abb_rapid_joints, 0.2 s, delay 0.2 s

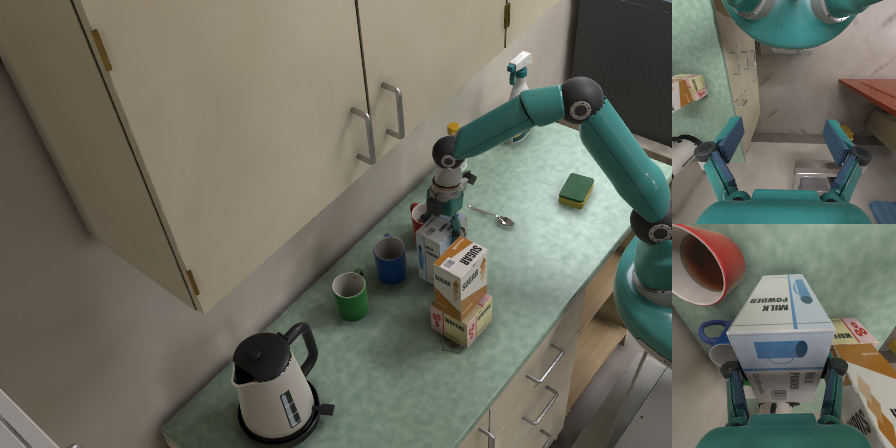R joints 57 10 96 -3 52 -57, 305 -592 142, 17 0 -99, 0 100 0, 68. L joints -56 23 60 -12 114 53, 304 -22 456, 0 0 -100, 0 100 0, 96. Torso joints 519. Camera 1307 178 1488, -47 -53 -71, -65 75 -12
T_ROB_R: MoveAbsJ [57.0,10.1,95.8,-3.3,52.1,-57.1], vmax, fine, tool0;
T_ROB_R: g_MoveTo 67.8;
T_ROB_L: MoveAbsJ [-56.5,22.7,59.8,-11.9,114.0,53.2], vmax, fine, tool0;
T_ROB_L: g_MoveTo 96.0;
Set_torso [519.3];

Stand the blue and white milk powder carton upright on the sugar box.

T_ROB_R: MoveAbsJ [54.6,0.0,94.1,-3.9,63.6,-55.2], vmax, fine, tool0;
T_ROB_R: g_MoveTo 58.7;
T_ROB_L: MoveAbsJ [-56.5,22.5,60.0,-11.9,113.9,53.2], vmax, fine, tool0;
